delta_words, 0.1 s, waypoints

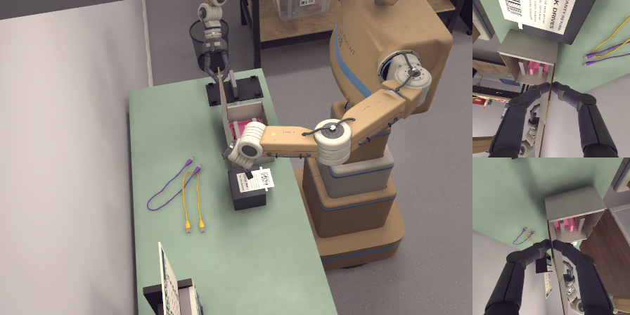R -139 1171 1248, 8 74 -67, 99 -15 -5, 0, tips 0 -7 146, 0 8 146. L -79 1171 917, -14 75 65, -91 15 -38, 0, tips 0 7 146, 0 -8 146. Base. Camera 1354, -5 80 60, 100 7 0

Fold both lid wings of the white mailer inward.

R right 24 up 1 near 4 cw 12 tipright 5t500509496i500487494 L right 21 up 1 away 13 tipaway 1 ccw 12 tipright 5t500492496i500512495 B500499500
